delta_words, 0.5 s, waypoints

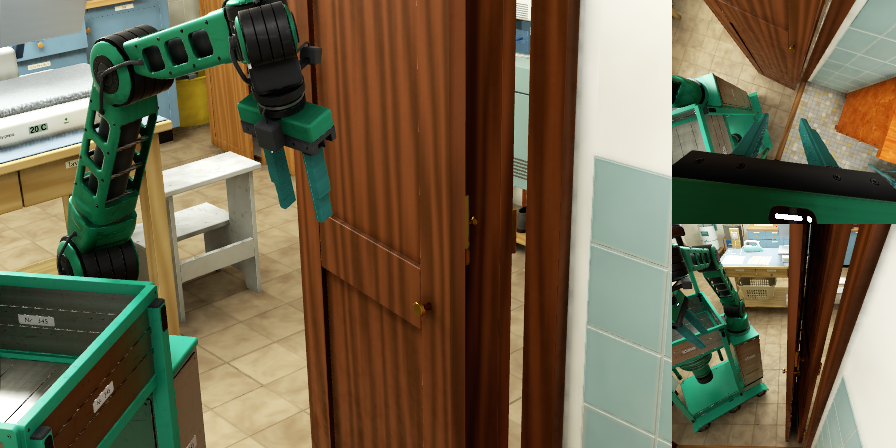R -69 578 1466, 12 96 27, 77 8 -63, 57. Camera 1795, -2 38 92, 100 4 0

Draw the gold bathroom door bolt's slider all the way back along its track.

R right 114 down 34 away 48 tipaway 13 cw 16 tipleft 4 close 23
